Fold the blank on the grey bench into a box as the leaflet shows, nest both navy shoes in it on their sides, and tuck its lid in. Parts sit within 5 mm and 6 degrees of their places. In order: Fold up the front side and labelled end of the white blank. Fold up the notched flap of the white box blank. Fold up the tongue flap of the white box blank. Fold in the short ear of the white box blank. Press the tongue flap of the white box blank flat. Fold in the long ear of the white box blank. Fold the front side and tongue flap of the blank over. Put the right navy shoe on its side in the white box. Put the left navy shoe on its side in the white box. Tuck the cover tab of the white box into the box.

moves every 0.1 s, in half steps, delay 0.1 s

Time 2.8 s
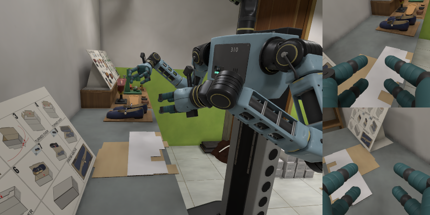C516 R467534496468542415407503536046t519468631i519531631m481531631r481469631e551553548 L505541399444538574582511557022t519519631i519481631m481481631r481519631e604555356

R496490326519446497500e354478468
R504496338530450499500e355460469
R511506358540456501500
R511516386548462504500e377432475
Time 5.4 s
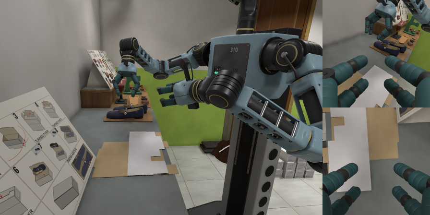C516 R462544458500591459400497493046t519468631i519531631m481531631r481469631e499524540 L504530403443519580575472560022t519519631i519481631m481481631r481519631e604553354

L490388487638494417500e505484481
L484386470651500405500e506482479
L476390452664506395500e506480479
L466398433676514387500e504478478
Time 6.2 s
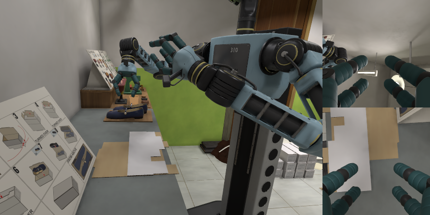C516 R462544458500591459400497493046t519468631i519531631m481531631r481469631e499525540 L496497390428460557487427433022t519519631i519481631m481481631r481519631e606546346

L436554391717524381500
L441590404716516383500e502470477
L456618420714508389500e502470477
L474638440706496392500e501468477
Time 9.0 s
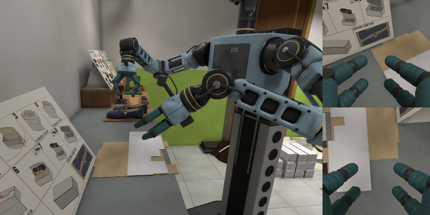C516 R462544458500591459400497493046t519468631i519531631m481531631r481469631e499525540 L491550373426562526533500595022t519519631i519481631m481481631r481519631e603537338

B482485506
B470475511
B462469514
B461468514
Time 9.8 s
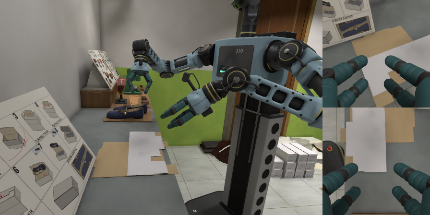C516 R475544477502591459401496488046t519468631i519531631m481531631r481469631e507525559 L508550393424562521528501596022t519519631i519481631m481481631r481519631e621537363

hold
hold
hold
hold
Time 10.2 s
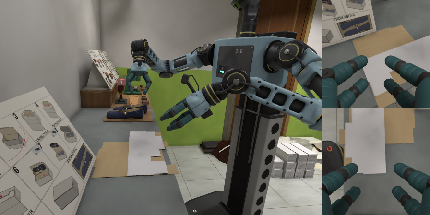C516 R474544475502591459401497488046t519468631i519531631m481531631r481469631e507525559 L507551391424562522528500596022t519519631i519481631m481481631r481519631e621537363

hold
hold
hold
hold
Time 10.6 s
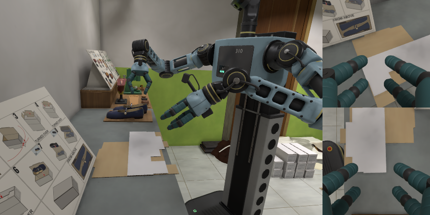C516 R474544475502591459401497488046t519468631i519531631m481531631r481469631e507525560 L508550392424562522528500596022t519519631i519481631m481481631r481519631e621537363

hold
R502536501504500501500 L508530507500488511500
R502572501508500501500 L514560514501476520500
R503604499513500501500 L522586521503468529500
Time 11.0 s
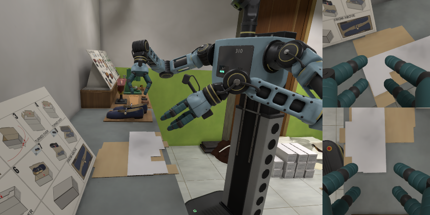C516 R474547476502592460401496488046t519468631i519531631m481531631r481469631e508525560 L508552392422560520525501597022t519519631i519481631m481481631r481519631e622537364

R503614499514502501500 L525592523502464533500
R504618500514502503500 L527594524503464536500
R503620499514502503500 L527596524501462535500
R502620501514500503500 L525598523501462535500
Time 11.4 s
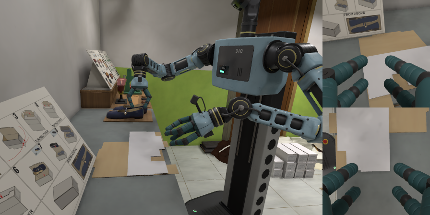C516 R474565475501594467401497488046t519468631i519531631m481531631r481469631e510529559 L511566395411545505506501600022t519519631i519481631m481481631r481519631e633547375

R502614501514500503500 L525594523500462532500
R504582501 L521572519499472523500
R502546501
hold
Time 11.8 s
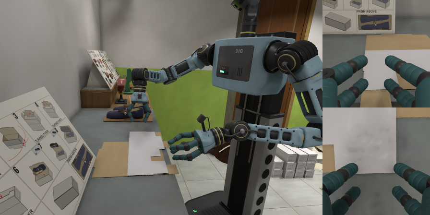C516 R474581475500596473401497488046t519468631i519531631m481531631r481469631e511534557 L514579398405530489489500599022t519519631i519481631m481481631r481519631e642560403

hold
hold
hold
R503518499502500501500 L500522500500500506500
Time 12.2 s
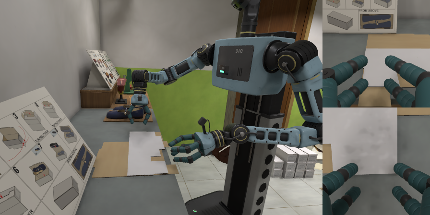C516 R474583475500596473401496488046t519468631i519531631m481531631r481469631e512535557 L514581398405529487487500599022t519519631i519481631m481481631r481519631e643561408

R503536497504500501500 L496542499499500513500
R502546494506500500500 L496554499498500516500
R502544494 L496550499498500516500
R502536494504500501500 L498542499499500513500
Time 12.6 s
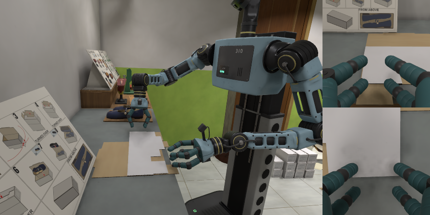C516 R474588475500597475401497488046t519468631i519531631m481531631r481469631e512536555 L513586398404523487487500599022t519519631i519481631m481481631r481519631e642562411

R503530497 L500534500498500510500
R504518491
R505508487496500500500
R504502489482500497500 L502508501
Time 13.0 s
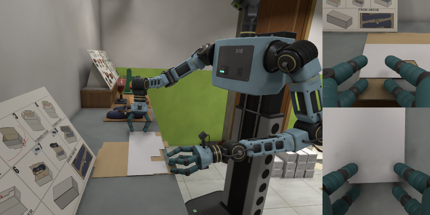C516 R475592474499597476401496488046t519468631i519531631m481531631r481469631e512538554 L513591398402517487487500599022t519519631i519481631m481481631r481519631e640563415

R501498496465498495500
R501498503453498494500
R501496503448498495500
R500496504446500494500r500498501
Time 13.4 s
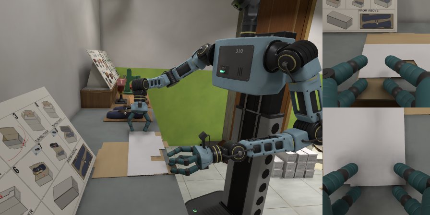C516 R475592474502592460401497487046t519468631i519531631m481531631r481471630e515539558 L513591398402517487487500599022t519519631i519481631m481480631r481518631e640563415

R499494504448500495500r500497502 Lm500502500r500502501
R499484502455500495500r500496502 Lr500503501
R498470499462500498500r500495502 Lr500504501
R500452494468500498500r500494501e513488527 Lm500503499r500505501
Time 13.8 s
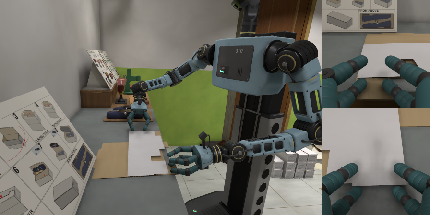C516 R475590474506578438401497487046t519468631i519531631m481531631r481472631e521538565 L513591398402517487486501599022t519519631i519481631m481479632r481516631e640563415

R503438486473500498500r500494501
R506428474482500497500r500494501 Lm500504499r500506501
R508424462493500495500r500494501
R508426452504498495500r500494501 Lm500504499r500507501
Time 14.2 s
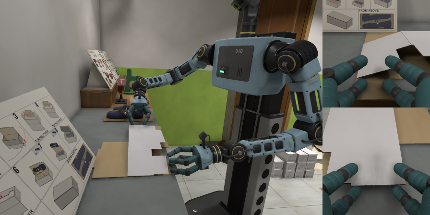C516 R475581473507570429401496487046t519468631i519531631m481531631r481470631e522536569 L513591398402517486486501599022t519519631i519481631m481480631r481517630e640563415

R509434444513496494500r500494501 Lr500507502
R512446438517494494500 Lm500504499r500507502
R514456432518494492500 Lr500507502
R515466429520492493500
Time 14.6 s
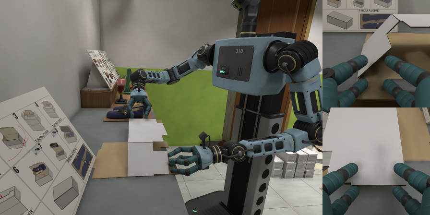C516 R476571465511574433401500485046t519468631i519531631m481532631r481467632e517536563 L513591397402517486486501599022t519519631i519481631m481481631r481518631e640563415

R515476424518492492500
R516486427518490492500m500498501r500502499 Lr500508502
R516496431516492491500t500503500i500497500m500496501r500505499
R514504443514494493500r500505499
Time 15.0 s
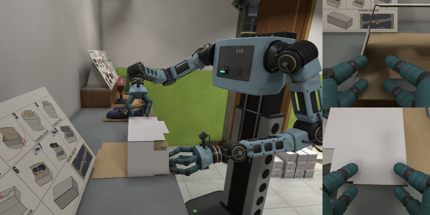C516 R478565455515580441402505482046t519469631i519531631m481533630r481466632e510536552 L513591398402517486486501599022t519519631i519481631m481481631r481518631e640563415

R509502456509496495500t500503500m500496501r500505500 Lr500508502
R505496476t500506499i500492499m500492499r500509499
Rt500512497i500483496m500484496r500517496
Rt500499500i500501500m500501500r500501500
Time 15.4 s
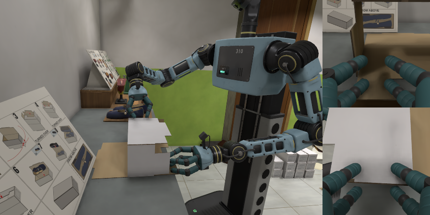C516 R479566448519582446403509479034t519474631i519525630m481526631r481474631e507536543 L513591397402517487487500599022t519519631i519481631m481482631r481519631e640563415

Ri500506501m500505501r500495501 Lm500501500
hold
hold
Lm500501500
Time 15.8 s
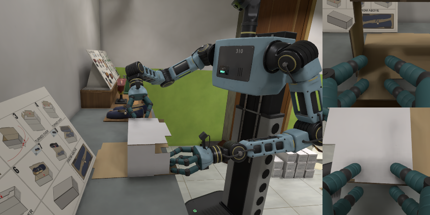C516 R479566448519582446403509479038t519472631i519527631m481527631r481473631e506536542 L513591397402517487487500599022t519519631i519481631m481482631r481519631e640563415

R500500500
R498496499505502498500 Lr500507502
R493490495514506491500 Lm500501500
R491492494519508486500 L517500507m500500499
R493500495516506482500 L544486515m500500499
R497506497510502485500 L555482528501498496500m500499500
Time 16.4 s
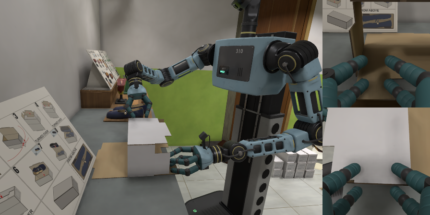C516 R479566447521584450403514482040t519472631i519528631m481528631r481472631e505535539 L513591398402517487486500599022t519519631i519481631m481482631r481519631e641563415

L543482545502498490500r500504501
R498500499503500493500 L520490557501498486500r500497499
R487500499503500488500 L501498563503500482500r500495499
R475498497504500480500 L494504564504500480500r500495498
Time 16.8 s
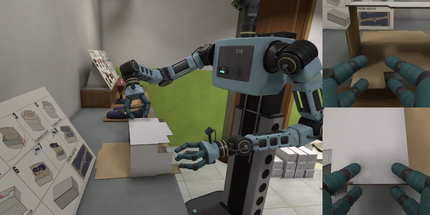C516 R478566447526585453404521484040t519472631i519528631m481528631r481472631e504534536 L520588403403521486486500599022t519519631i519481631m481481631r481525633e647560421

R465494495505502472500 L491504565504500478500r500496499e487502538
R462494493506502468500i500504501 L491504565504498478500e486502542
R462494493505500465500 L491504565502498477500e482502545
R464496494504500467500i500505502 L494504554503498482500e485502539
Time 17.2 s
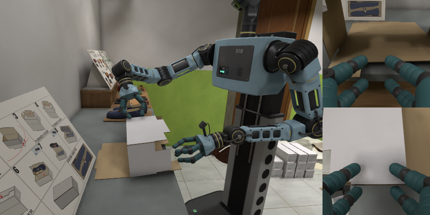C516 R473565446537581455407534485037t519472631i519525630m481528631r481472631e502532529 L519590414407533486485500599022t519519631i519481631m481481631r481520631e646561427

R468498494505500470500i500506502 L497502535e488502525
R476500495505500476500i500506502 Le494502510
Ri500507501
Ri500507501
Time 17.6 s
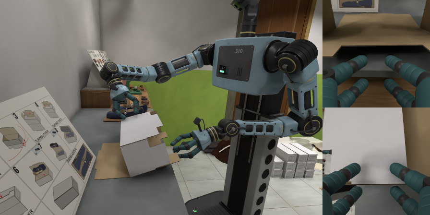C516 R468564446551574457415550485037t519472631i519525631m481528631r481472631e500525517 L518590420410540485484500599022t519519631i519481631m481481631r481519631e644561433

R500502500i500508501
hold
hold
Ri500507501
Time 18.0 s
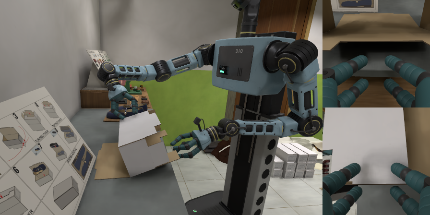C516 R467564445553573457416552486039t519472631i519527631m481528631r481472631e500524514 L518590420410540486484500599022t519519631i519481631m481481631r481519631e644561433

hold
hold
hold
L500502500
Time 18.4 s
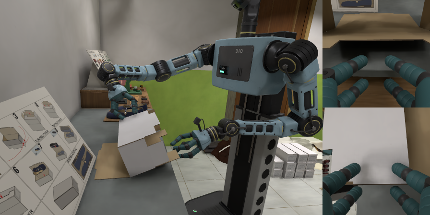C516 R467564445553573457416552486040t519472631i519528631m481528631r481472631e500524514 L518590420410540486484500599022t519519631i519481631m481481631r481519631e644561433

hold
hold
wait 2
Lt500504501i500496501m500496501r500504501
Lt500524503i500477503m500477503r500523503
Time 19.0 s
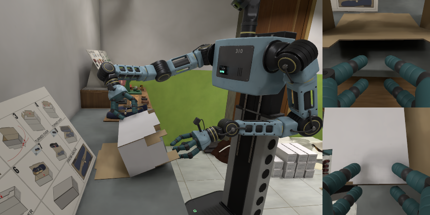C516 R467564445553573457416552486040t519472631i519528631m481528631r481472631e500524514 L518591420410540486484500599022t519519631i519481631m481481631r481519631e644561433

Lt500548498i500449497m500450497r500551497
Lt500562485i500437485m500435484r500564485
Lt500549480i500446478m500447480r500555478
Lt500529482m500467481
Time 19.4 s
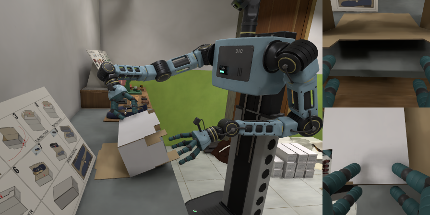C516 R467564445553573457416552486040t519472631i519528631m481528631r481472631e500524514 L518591420410540486484500599112t519575626i519428628m481428627r481572628e644561433

Li500485489m500485489
Lm500494495
hold
Le500502485
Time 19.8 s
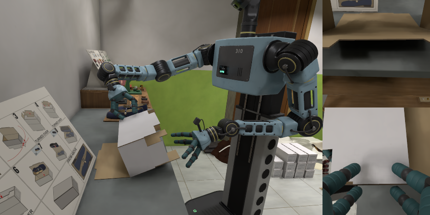C516 R467564445553573457416552486040t519472631i519528631m481528631r481472631e500524514 L518591420410540486484500599112t519592615i519407614m481406613r481594613e644561433

Le500506457
Le500508429
Le496508408
Ri500505501 Le490506395
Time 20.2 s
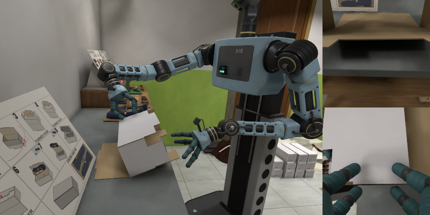C516 R467564445553573457416552486040t519472631i519528631m481528631r481472631e500524514 L518591421410540486484500599112t519592615i519407614m481406613r481595613e644562428

L492502499501498498500e476508413
L472506500501496498500e460514454
L452506496501494498500e444520484
L438504493e436522494
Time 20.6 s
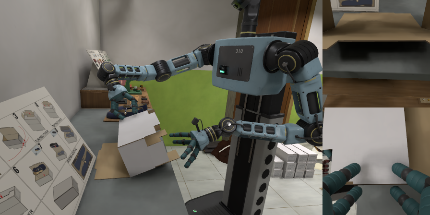C516 R467564445553574457416552486040t519472631i519528631m481528631r481472631e500524514 L515591420410541484483500599112t519592615i519407614m481406613r481595613e641563415

R510504502499500508500 L448500490
R522504504498500521500 L466500493
R536506506496500533500
R548508510494500543500
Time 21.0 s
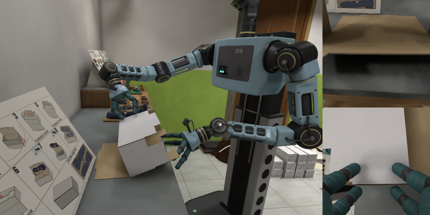C516 R468564445548576457413546485040t519472631i519529631m481528631r481472631e500526517 L507592419410541483481500598112t519592615i519407614m481406613r481595613e632566414

R552512510492500546500 L500498500498498506500
R555516509494500549500i500499501 L496496499497496512500t500503498i500498499
R551520507494498547500i500495501 L493496497496490516500t500504497i500498498
R543526506496498543500t499504500i500495499m500494499r500506499e519516566 L489494496499482514500i500499500
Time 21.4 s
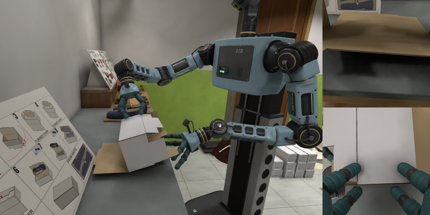C516 R474565446526584453403521485049t519472631i519537632m481528631r481472631e503532532 L507592419409538482481501598112t517595613i519405613m481406613r481595613e633566416

R531526504495498535500t500506499i500488498m500491498r500509498 L486496497500476511500t502501499
R522522504498498523500i500484498 L484496496500472506500t502499501
R516518502499498513500t500503499i500481499 L479496494500466504500e463494599
Ri500479499 L472494489501458503500t502497503e445496586
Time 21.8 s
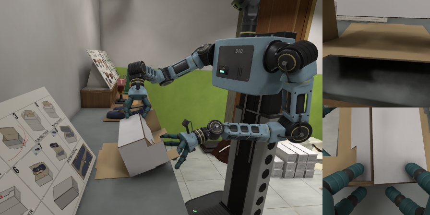C516 R477567447508586450401500485053t519477630i519547631m481520629r481479630e505534542 L505591418410532472470501596112t517597610i519405613m481406613r481595613e632566428

L472494489501460503500e443498562
Rt500502500i500477499m500497500r500504500 L478492491504470501500t504495504e456500536
Ri500484499m500498500r500503500 Lt502497502
Rt500503500i500488500m500500501r500500501 Lt500499501
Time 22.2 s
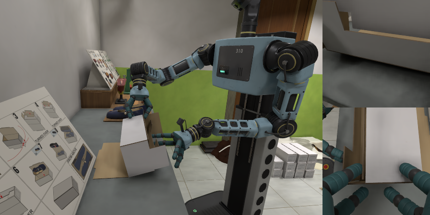C516 R478567447506586449401498484046t519476630i519538630m481518629r481482629e506535543 L501591416416531456454501589112t520593614i519405613m481406613r481595613e624566438

R504512500t500503500i500491501m500503501r500497501 Lt499503498
Rt500502500i500492501m500504501r500496501
Rt500501500i500494501m500504501r500496501 Lt499501499
R502508501506500485500r500496501
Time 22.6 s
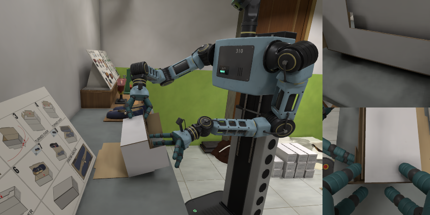C516 R478567447506586449401497484047t519475631i519537630m481520630r481480630e506535543 L501591416417532455452500588112t519594613i519405613m481406613r481595613e623566439

R500502500507498471500i500495500m500503500
R498498499511498457500m500502500
R498494499512498449500 L500500500
R500494500512500447500i500496501r500499500 L508500501500508500500
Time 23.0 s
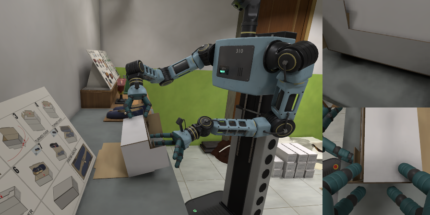C516 R478566447518585451402511483046t519473631i519536630m481523630r481477631e505534540 L501591416417532454452500588112t518594613i519405613m481406613r481595613e623566439

R501494498512500449500t500499500m500503501r500497500 L520500504500518500500
R507496498508500462500t500497500i500499502m500505501r500495500 L536496508501530498500
R517500500503500482500 L546492514501536496500
R526504504501500503500t500498500i500502503m500503500 L545480516503540493500
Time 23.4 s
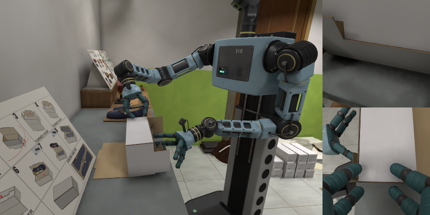C516 R478565447539581455408535484036t519473631i519525630m481526631r481474631e503533532 L504591417413532463461500592112t518594613i519405613m481406613r481595613e627566436

R535508505496500520500i500504502 L540468518503540486500
R532508506496500526500i500505502 L528454517505536483500
R525508503495500528500 L512444513504524478500e485498391
R514502501496500526500i500504501 L496442509505514476500e462502423
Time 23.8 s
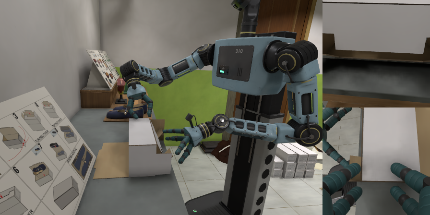C516 R482566448531583454405526484039t519472631i519527632m481528631r481472631e504534537 L510586420410539481480500598112t518594613i519405613m481406613r481595613e635565419

R504492501497500529500 L488448504504508478500
R492488499496498531500 L487462501503504482500
R480490496495498535500i500500499
R480494496495498528500i500498499 L497488501
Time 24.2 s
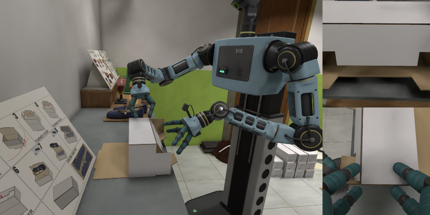C516 R482565448517586452402510484042t519472631i519530632m481528631r481472631e505534541 L508578421414549486484500599112t518594613i519405613m481406613r481595613e629566409

R486498497497500518500
hold
hold
hold
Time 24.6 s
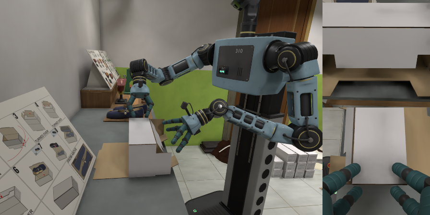C516 R479565447509587451401500483040t519472631i519529631m481528631r481472631e505534542 L508577421415550486484500599112t518594613i519405613m481406613r481595613e627566408

hold
hold
hold
R501508498 L520518521499506513500
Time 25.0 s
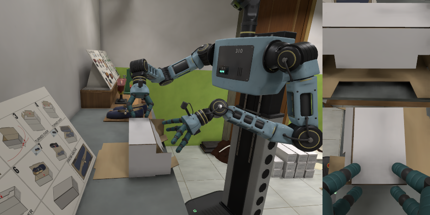C516 R479565447508587451401500483040t519472631i519528631m481528631r481472631e505534542 L508577421415550486484500599112t518594613i519405613m481406613r481595613e627566408

R501518496 L535536542498512523500
R502524494 L535558563496518531500
R503524497 L520564570496524533500
R503518499 L493564555499526525500
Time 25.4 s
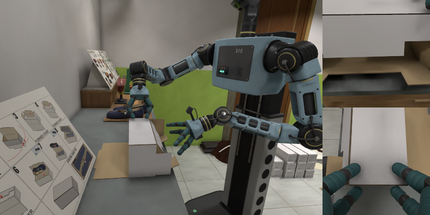C516 R479567447508587451401500483040t519472631i519528631m481528631r481472631e506535542 L512583427409540491490500599112t518594613i519405613m481406613r481595613e634565411

L472552532500528517500
L455534506501534509500
L447518488500538504500
L458504481500530500500
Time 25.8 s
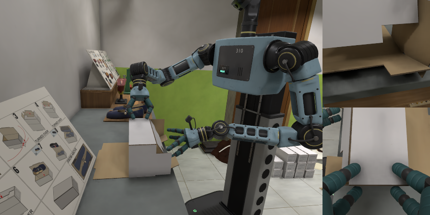C516 R479568447508586450401499483040t519472631i519528631m481528631r481472631e506535542 L507590433405531506506500600112t518594613i519405613m481406613r481595613e634565411

L476494484501516498500
L498484495501502498500e490494470
L509474504500492500500
L515464506500488500500
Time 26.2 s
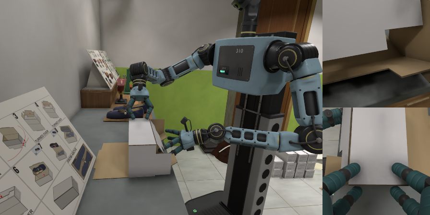C516 R479568446508586450401500483040t519472631i519528631m481528631r481472631e506535542 L504590431406531514515500599112t518594613i519405613m481406613r481595613e627563398

Ri500499500 L515456506500486500500
L512448503500486500500i500501500
L509442504498488499500
Rt498500501 L506436502498492499500
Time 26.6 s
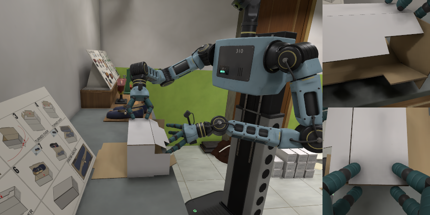C516 R479568447508586450401500484040t519472631i519528631m481528631r481472631e506535542 L506583432405531507507499600112t518594613i519405612m481406613r481595613e630564402

L504434501e492498488
L498432499500500500500e481496473
Ri500499501 L493432497499504502500i500496497e473494464
L493450497i500495496
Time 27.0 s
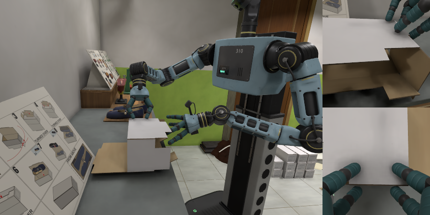C516 R479567447508586449401500484040t519472631i519528631m481528631r481472631e506535542 L507573432405532505505499600112t518594613i519409616m481406613r481595613e629564401

L496472499
Rm500501501 L511502500498494499500i500497497
L524526499496484499500
L542552486498478495500
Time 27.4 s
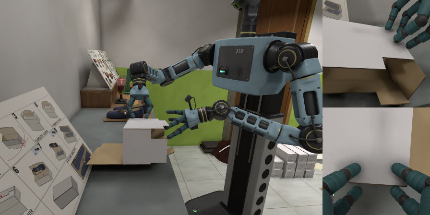C516 R479567447508586449401500484039t518472631i519528631m481528631r481472631e506535543 L506569432405531505505499600112t518594613i519405613m481406613r481595613e627563399

Rt499500500m500501500 L555574470497474492500
L557594454498474488500i500500499e570486547
L552606443499476487500i500501501
Rt499499500 L534608447501482487500i500502502
